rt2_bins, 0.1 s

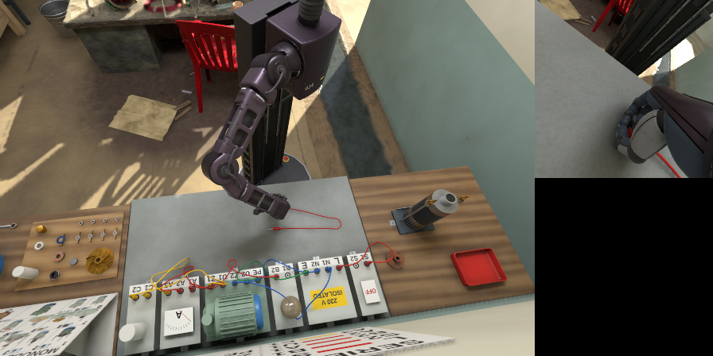R 260 -300 0, 10 -12 -99, -70 70 -16, 0, tips 15 34 90, 16 45 92, 5 36 59, -8 34 53, -18 34 48. Base. Camera 501 -601 1026, -31 33 -89, 68 73 3

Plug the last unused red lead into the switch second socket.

0 122 135 128 126 132 116 255 128 128 128 128 126 127 128 128 128 128 128 128 128 128 128 128 128 128
